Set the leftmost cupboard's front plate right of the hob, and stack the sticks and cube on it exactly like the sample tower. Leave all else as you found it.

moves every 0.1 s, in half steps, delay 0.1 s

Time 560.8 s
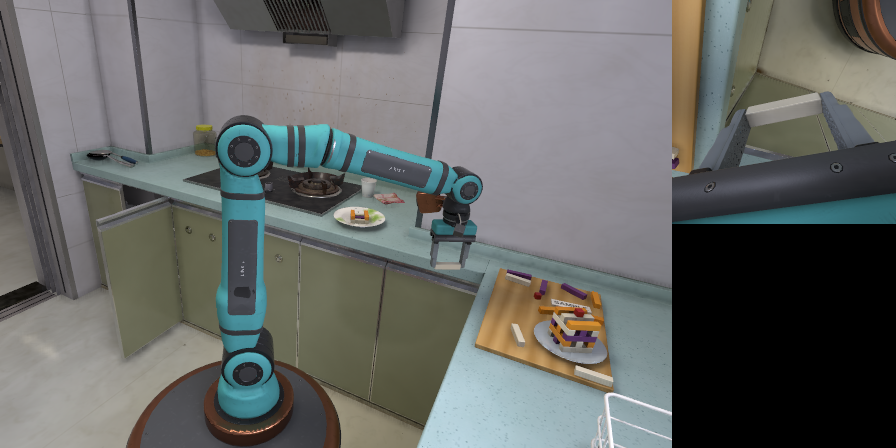C522 R578636509501600499401500487072

R431498673502444502500
R431498673502444500500
R431498673502444500500
R431498673502446500500
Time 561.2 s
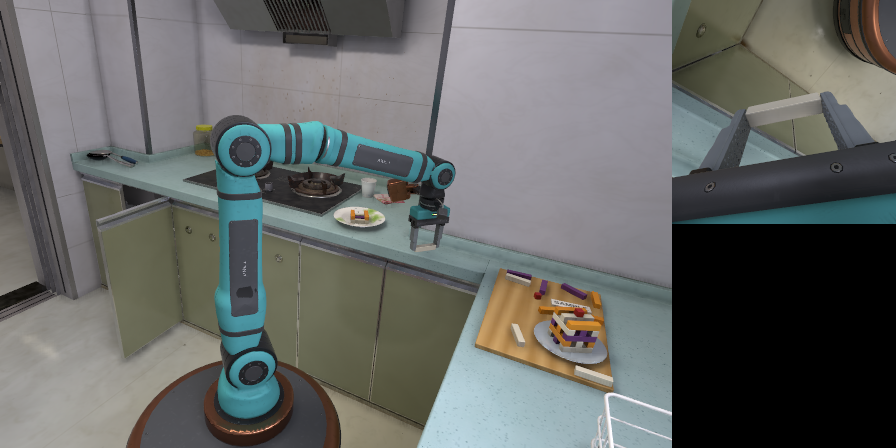C522 R568636537500600499409500458072

R431498673502446502500
R431498673502446502500
R431498673502446502500
R431498673502446500500
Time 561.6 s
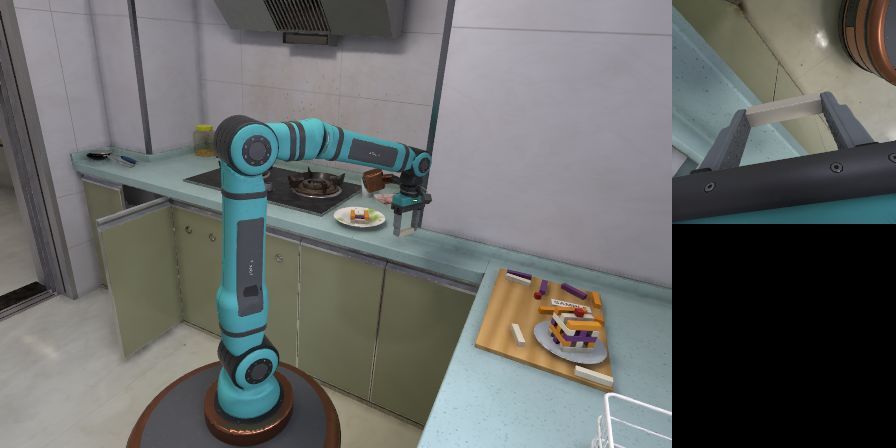C522 R558636564500600499426499433072

R433500673502446500500
R433500673502444500500
R434502671502446502500
R434506669502446502500
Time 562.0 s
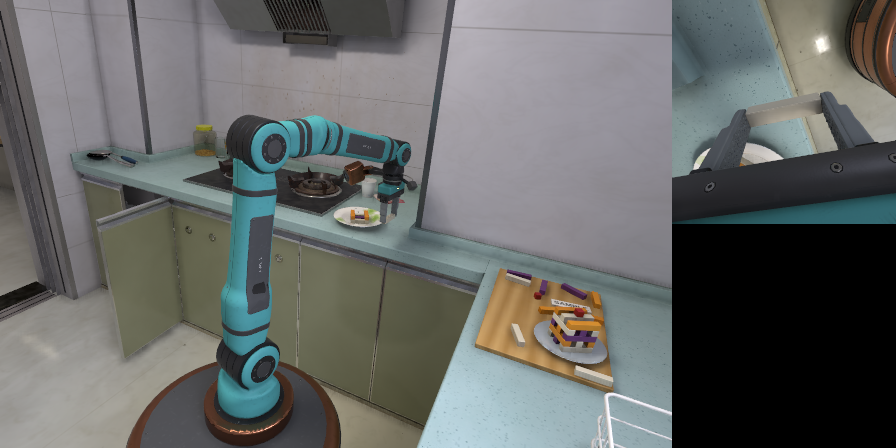C522 R548636591501600499449499414072

R434514667502448502500
R435520663502448500500
R439526654502452500500
R445528639502456500500
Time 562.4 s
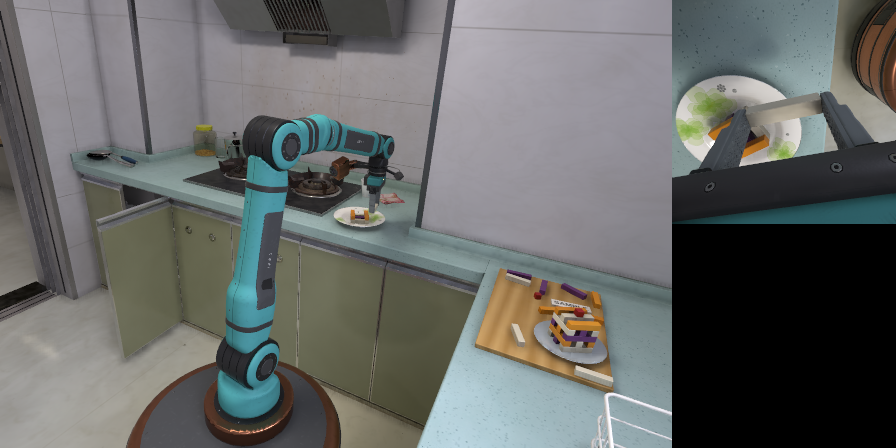C522 R538638617500600499475499403072

R456526614502464500500
R466522588502472500500
R476514559502482500500
R486508534502488500500
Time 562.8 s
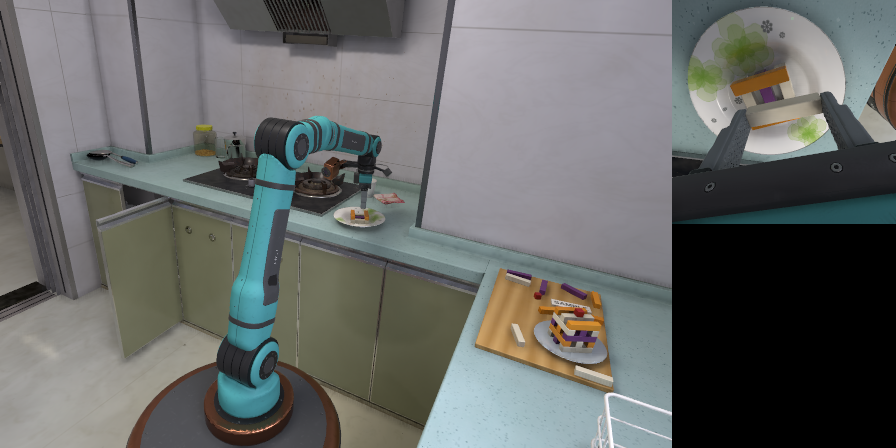C522 R531642635500600500494500400072

R491504517
R497500508
hold
hold
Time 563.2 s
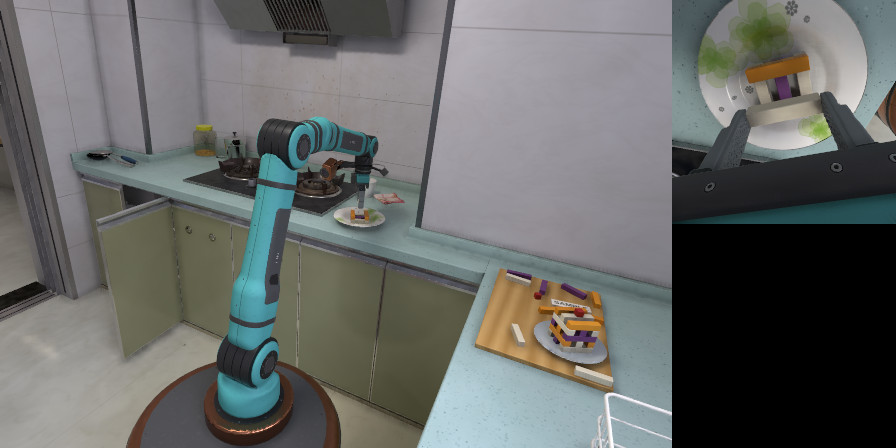C522 R530643639500600500498500400072

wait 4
R500498498
hold
hold
R500508498
R500520498
R500540498
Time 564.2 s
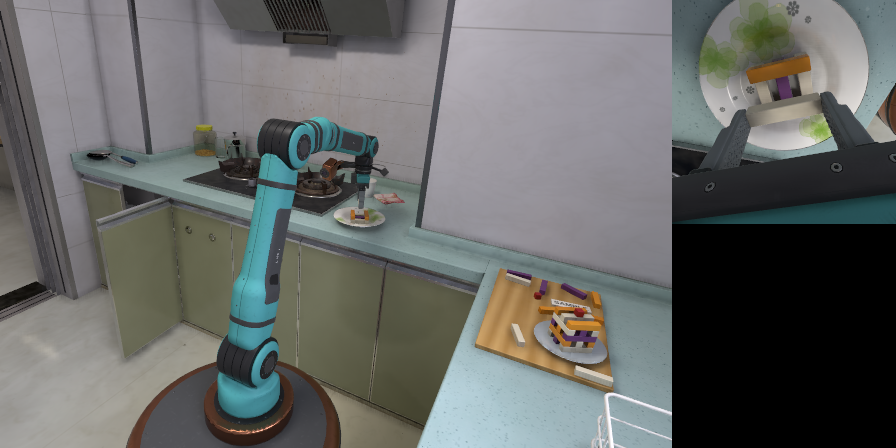C522 R530644639500600500498500400072

R500550498
R500552498
R500544498
R498530498
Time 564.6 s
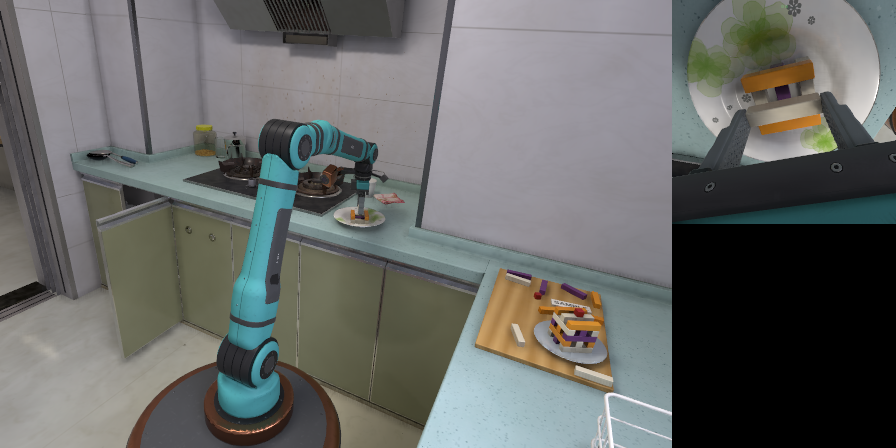C522 R530651639500600500498500400072

R498520498
hold
hold
hold
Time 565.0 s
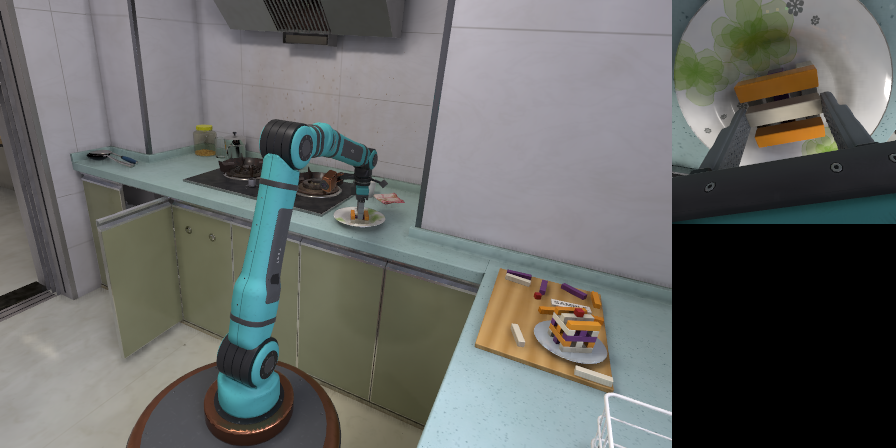C522 R530655638500600500498500400072

R500500500500500500512
hold
hold
hold
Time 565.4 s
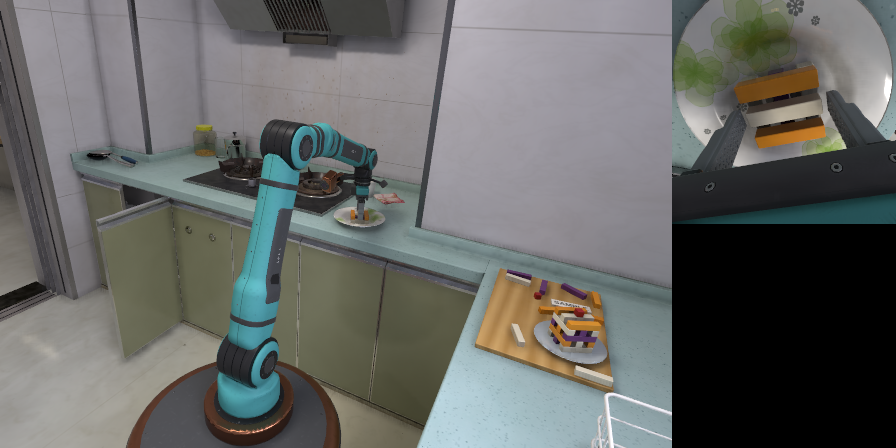C522 R530655639500600500498500400084

R498494498
R498486498
R499474496
R502452488
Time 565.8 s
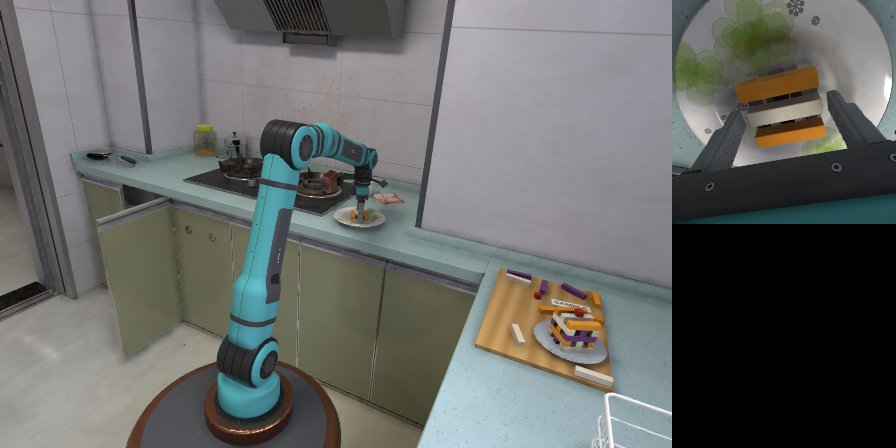C522 R530655639500600500498500400084

R509434473500502500497
R521424439500506500500
R535426403500508500500
R551436371500512500500
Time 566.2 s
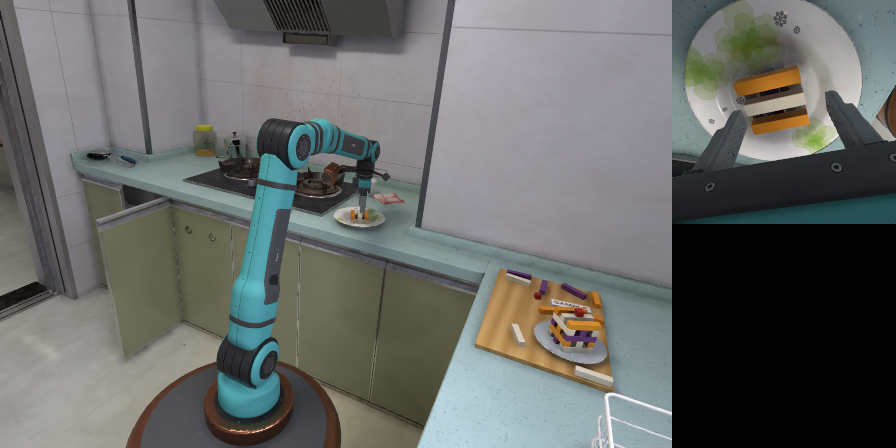C522 R532645634500600500497500400081

R564448353500512500500
R574460346498514500500
R582470346498514500500
R590482347498516500500
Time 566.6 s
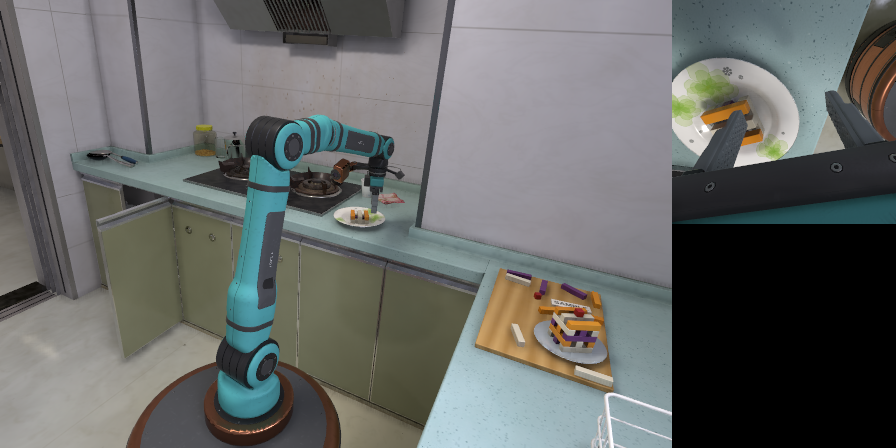C522 R542637611500600500490500400081

R597490349498516500500
R607496352498516500500
R612496357498514498500
R617498362498514498500
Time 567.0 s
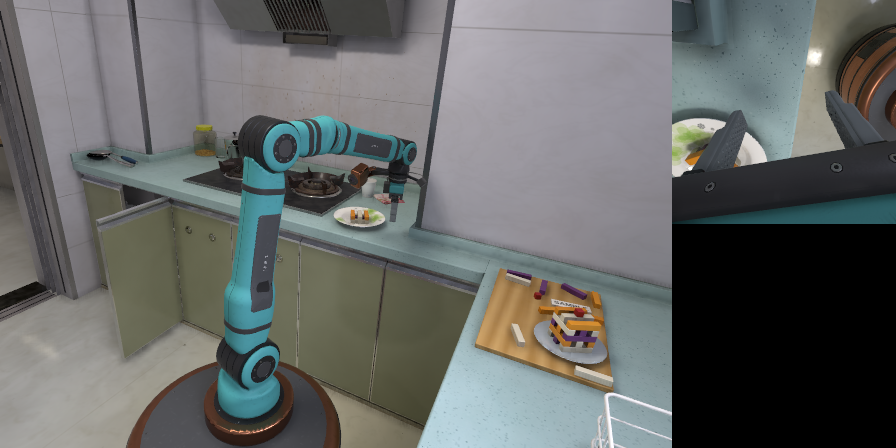C522 R560636585499600500481500402081

R623498367498514498500
R628500374498516498500
R633500379498516500500
R636500384498516498500
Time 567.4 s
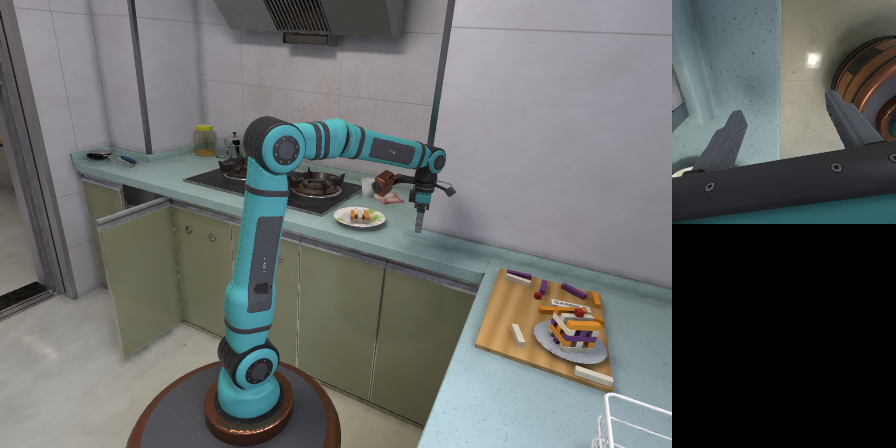C522 R579636565499600500473500404081

R640498386498516498500
R643498391498516498500
R646498394498514498500
R652500399498514500500
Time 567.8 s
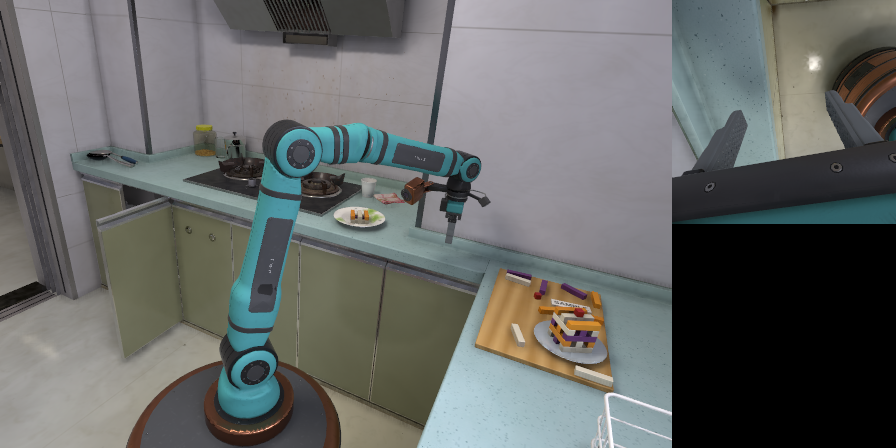C522 R601636547500600500465500406081

R655502401498514500500
R657504406500516500500
R658510410500516498500
R657518416500516498500
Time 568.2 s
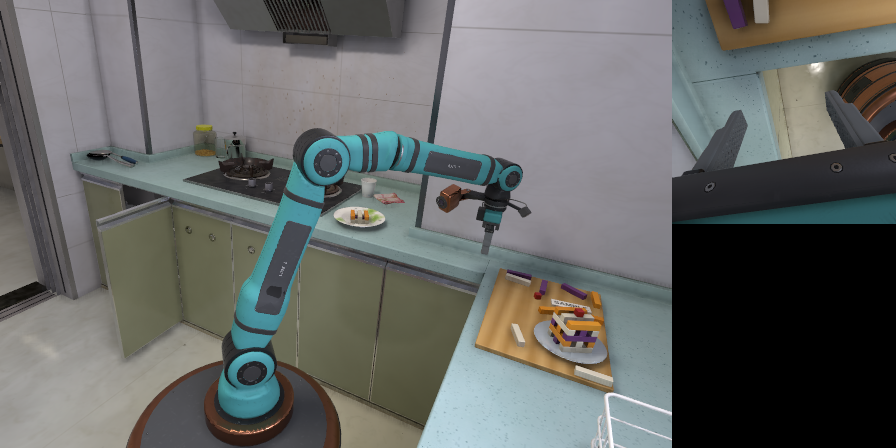C522 R625636532499600500458500409081

R654526421498514498500
R642532429498512498500
R627534437498512498500
R602530451
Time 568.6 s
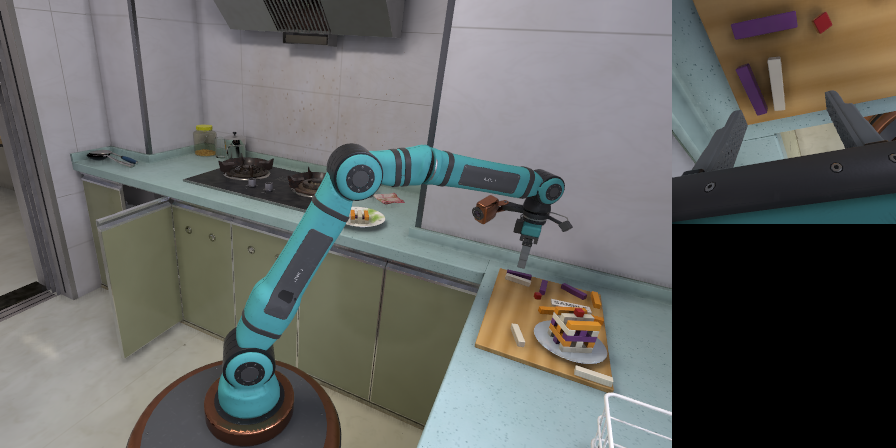C522 R649641520499600500451500413081

R580526463498508498500
R553518477
R531510485
R516502493
